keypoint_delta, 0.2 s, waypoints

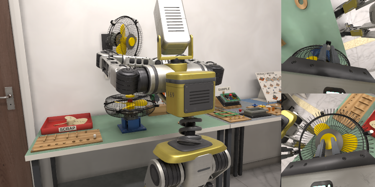R -69 181 1192, -27 75 -60, -92 -1 40, 20. L 89 217 1127, 0 100 0, -32 0 -95, 12. Base. Camera 407, -1 16 99, 100 4 0

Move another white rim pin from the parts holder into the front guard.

R498513498503501502503502502 L499508501504501512497501489 B500500500
